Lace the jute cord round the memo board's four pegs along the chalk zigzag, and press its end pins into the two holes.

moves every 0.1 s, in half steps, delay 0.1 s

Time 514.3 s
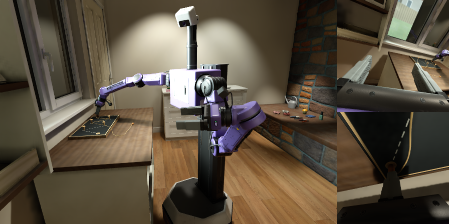C516 R335603629455589500499500400000e438532613 L507543391402507521520485597094e558596441

hold
hold
R504484499498500500513
R510452494495504503535
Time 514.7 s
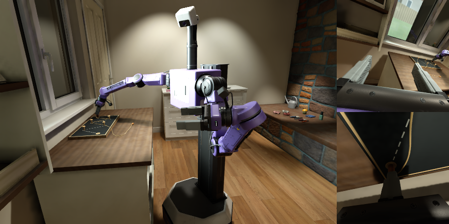C516 R336603629455590500499500400002e439531613 L507543391402507521520485597094e558596441

R511426476483512511500
R514422456470520516507
R507440438456526521500
R495462429450528524506e535488546
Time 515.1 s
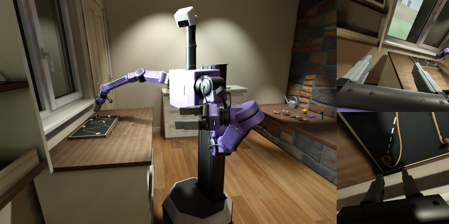C516 R337592624449586494492488401042e446519624 L506543392402507521520485597094e558596441

R489478430446530523500e527500537
R488476432444532521506e522502529
R491472437444534521500e521502525
R495468439445534519506
